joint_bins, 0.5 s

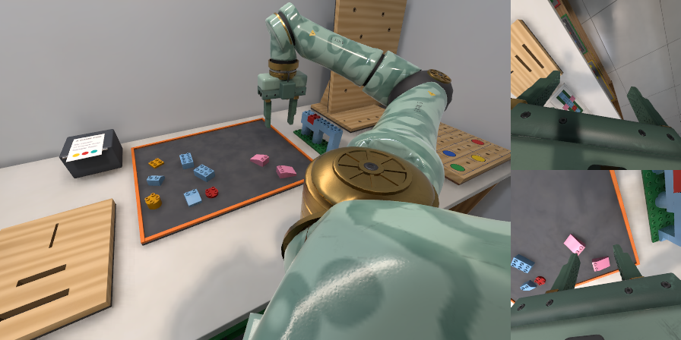R joints 108 117 -68 106 -135 136 -4, 300 -611 124, 0 -1 -100, -84 -54 1, 55. L joints 151 29 -100 98 163 -116 106, 510 110 236, 1 0 -100, 0 100 0, 110. Torso joints 113. Base. Head -73 39. Camera 206 -82 390, 23 -74 -64, -96 -29 0

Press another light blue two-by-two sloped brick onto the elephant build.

144 73 108 141 131 119 222 127 129 128 128 128 129 128 128 255 127 128 128 128 128 128
